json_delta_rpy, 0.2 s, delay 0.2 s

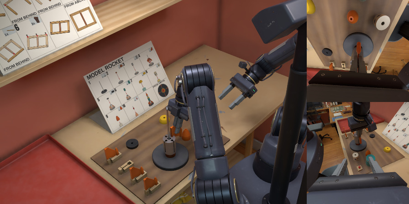R 374 -256 199, 26 80 -53, 95 -31 0, 66. L 459 -38 137, 1 35 -94, -100 -1 -2, 2. Base. Camera -367 759 1167, 61 -51 -61, -69 -72 -8

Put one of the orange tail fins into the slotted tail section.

{"left": {"position": {"x": 0.3, "y": -0.4, "z": -20.0}, "rotation": {"roll": 0.2, "pitch": 0.2, "yaw": 0.0}, "grip": 0.00}}
